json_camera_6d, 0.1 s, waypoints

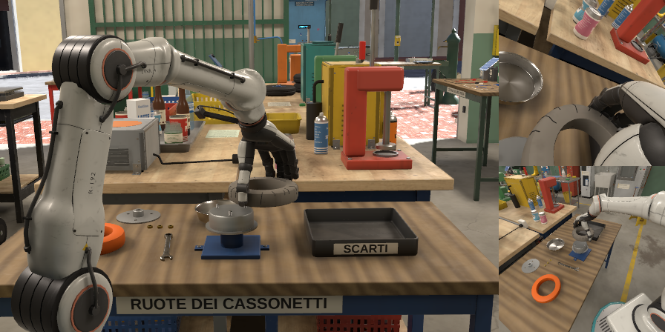R 25 62 1425, 1 98 22, 43 -20 88, 136, tips 22 -22 171, 30 160 169, 5 161 172, -18 156 169, -40 151 143. Base. Camera 523, -2 -97 -22
{"arm": {"position": [0.025, 0.062, 1.425], "rotation": [-0.902, -0.087, 0.424, 0.432, -0.200, 0.879], "gripper": 0.136, "thumb": [0.022, -0.022, 0.171], "index": [0.030, 0.160, 0.169], "middle": [0.005, 0.161, 0.172], "ring": [-0.018, 0.156, 0.169], "little": [-0.040, 0.151, 0.143]}, "base": [0.000, 0.000, 0.000]}

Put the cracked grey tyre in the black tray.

{"arm": {"position": [0.117, 0.054, 1.438], "rotation": [-0.881, -0.090, 0.465, 0.473, -0.200, 0.858], "gripper": 0.136, "thumb": [0.017, 0.009, 0.176], "index": [0.029, 0.141, 0.175], "middle": [0.005, 0.146, 0.175], "ring": [-0.016, 0.148, 0.171], "little": [-0.040, 0.152, 0.143]}, "base": [0.000, 0.000, 0.000]}
